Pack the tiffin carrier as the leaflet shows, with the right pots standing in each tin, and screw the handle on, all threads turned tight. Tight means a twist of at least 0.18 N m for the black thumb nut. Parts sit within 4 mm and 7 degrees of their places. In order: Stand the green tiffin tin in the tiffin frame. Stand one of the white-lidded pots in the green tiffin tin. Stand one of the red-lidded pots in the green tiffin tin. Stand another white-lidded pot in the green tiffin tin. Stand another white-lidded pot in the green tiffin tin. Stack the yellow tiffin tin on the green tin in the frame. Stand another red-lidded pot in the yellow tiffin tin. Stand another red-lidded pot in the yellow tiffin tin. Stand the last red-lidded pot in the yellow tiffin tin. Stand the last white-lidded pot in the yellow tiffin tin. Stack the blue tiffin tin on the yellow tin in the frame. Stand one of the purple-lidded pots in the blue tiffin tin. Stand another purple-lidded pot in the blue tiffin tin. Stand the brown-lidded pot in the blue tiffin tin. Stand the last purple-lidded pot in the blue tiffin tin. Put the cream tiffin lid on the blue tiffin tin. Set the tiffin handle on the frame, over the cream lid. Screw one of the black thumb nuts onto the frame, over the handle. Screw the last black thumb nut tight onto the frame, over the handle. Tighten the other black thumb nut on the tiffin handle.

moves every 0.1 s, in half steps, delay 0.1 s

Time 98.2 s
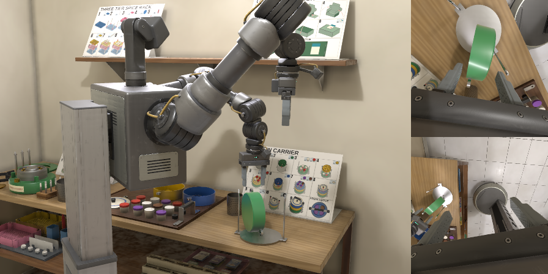C510 R558546584500600500480500402110e543473522 L546624681500600500402500478063e499526709

L500510500
L500522500
L500538500
L500548500e507528496
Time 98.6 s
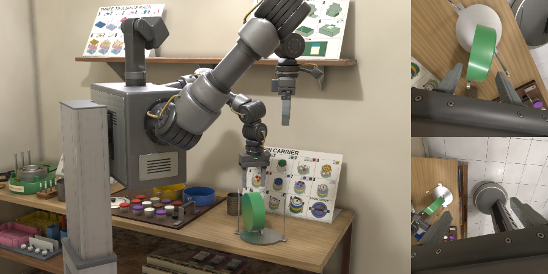C510 R558546584500600500480500402110e543473522 L546626681500600500402500478063e499528709

L500550500e507530496
L500544500e507526494
L500534500
L498526499
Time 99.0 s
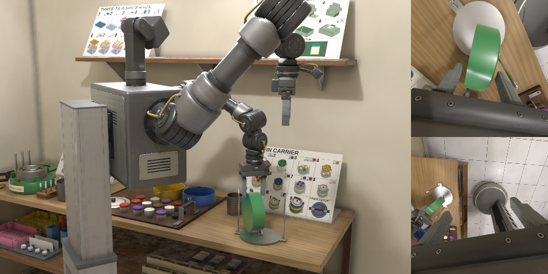C510 R558546584500600500480500402110e543473522 L546635681500600500402500478063e501534707

L500512500
L500504500
hold
L500500500500500498460
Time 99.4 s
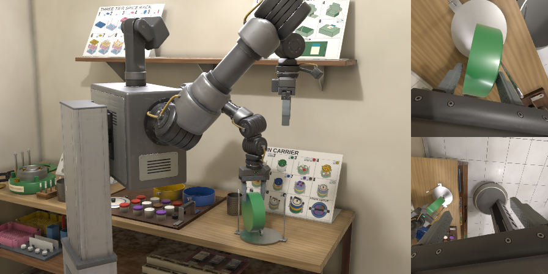C510 R558546584500600500480500402110e543473522 L546639681500600500402500478063e501536707

L500500500500500498460
L500500500500500500460
L500500500500500500460
L500500500500500500490
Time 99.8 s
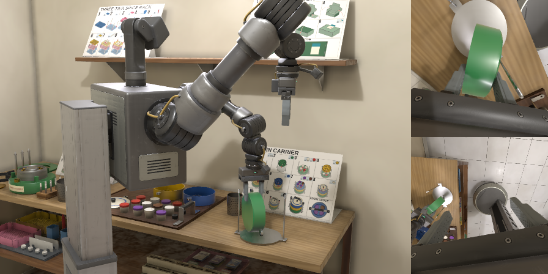C510 R558546584500600500480500402110e543473522 L546639681500600500402500478048e501536707

L500500500500500500490
L500496500500500500490
L502486501
L506474507500494500500
L505474519500482500500
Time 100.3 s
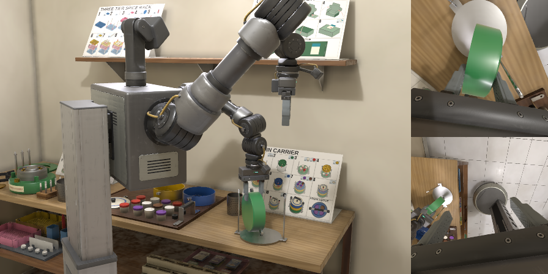C510 R558546584500600500480500402110e543473522 L546638681500600500402500478048e501536708

L499480531500468500500
L495490536500460500500
L493496537500458500500
L493500537500458500500
